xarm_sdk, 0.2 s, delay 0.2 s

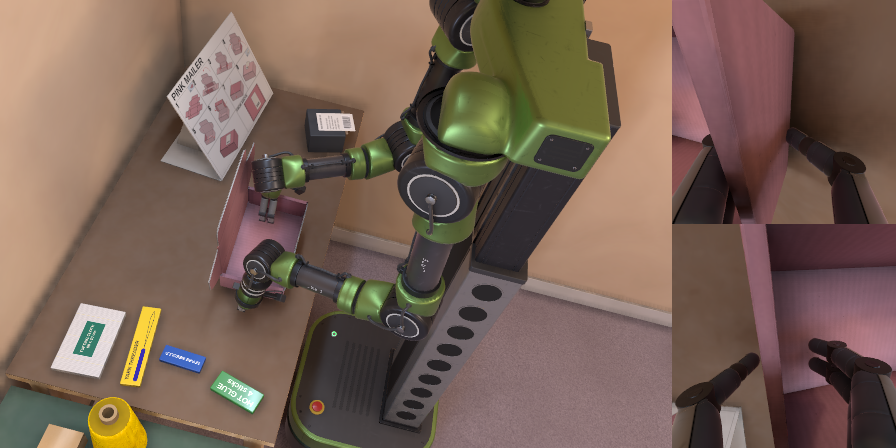R 412 -127 88, 0 -5 -100, -4 100 -5, 53, tips 0 -36 146, 12 35 147, -12 34 147. L 409 99 23, 20 -49 -85, 7 87 -48, 4, tips 0 9 143, 12 -12 145, -12 -11 146. Base. Camera 213 877 1372, 1 -62 -79, -97 -20 14
right.set_servo_cartesian([412.3, -127.4, 87.7, -177.1, 0.0, -177.9])
right.set_gripper_position(358)
right.move_thumb(0.0, -35.7, 145.5)
right.move_index(11.5, 34.6, 146.6)
right.move_middle(-11.5, 34.3, 146.5)
left.set_servo_cartesian([409.3, 98.6, 23.4, -150.5, 12.0, -178.0])
left.set_gripper_position(27)
left.move_thumb(0.0, 9.5, 142.9)
left.move_index(11.5, -12.2, 144.9)
left.move_middle(-11.5, -11.0, 145.9)
base.move(0.0, 0.0, 0.0)

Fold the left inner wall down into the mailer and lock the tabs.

right.set_servo_cartesian([410.7, -130.2, 38.4, -177.4, 0.1, -178.0])
right.set_gripper_position(356)
right.move_thumb(0.0, -35.7, 145.4)
right.move_index(11.5, 34.3, 146.5)
right.move_middle(-11.5, 34.4, 146.4)
left.set_servo_cartesian([408.0, 98.6, 30.0, -150.1, 12.1, -177.9])
left.set_gripper_position(0)
left.move_thumb(0.0, 2.2, 140.5)
left.move_index(11.5, 0.9, 138.9)
left.move_middle(-11.5, 4.5, 138.0)
base.move(-0.1, 0.2, 0.0)
